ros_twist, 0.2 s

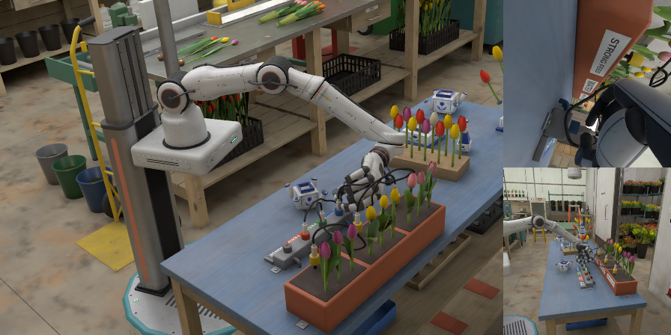R 670 -181 71, -70 -64 -30, 64 -76 12, 4, tips 24 48 153, 26 85 155, 9 61 99, -14 58 89, -31 57 78. Base. Camera 1178 -1551 997, -43 77 -47, 89 44 -11

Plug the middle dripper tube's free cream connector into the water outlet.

twist: {linear: {x: 0.000, y: 0.000, z: 0.000}, angular: {x: 0.00, y: 0.00, z: 0.00}}
gripper: {position: 0.015}
thumb: {thumb_x: 0.005, thumb_y: -0.008, thumb_z: 0.001}
index: {index_x: 0.001, index_y: 0.007, index_z: -0.002}
middle: {middle_x: 0.001, middle_y: -0.004, middle_z: 0.013}
ring: {ring_x: 0.000, ring_y: 0.000, ring_z: 0.016}
little: {little_x: 0.000, little_y: 0.000, little_z: 0.000}
cmd_vel: {linear: {x: 0.000, y: 0.000}, angular: {z: 0.00}}
